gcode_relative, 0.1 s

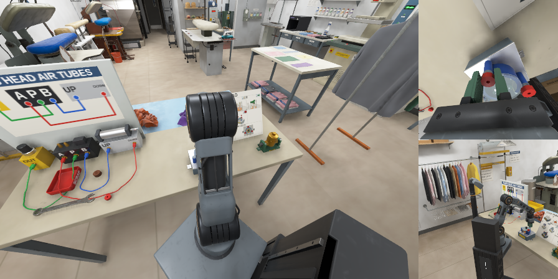R 379 -247 123, 1 0 -100, -79 -61 -1, 24. Base. Head -48 45. Camera -6 106 665, 47 -52 -71, -74 -67 0

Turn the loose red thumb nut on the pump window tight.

G91 G1 X0.0 Y0.0 Z0.0 A0.1 B0.1 C-5.9 S14.8
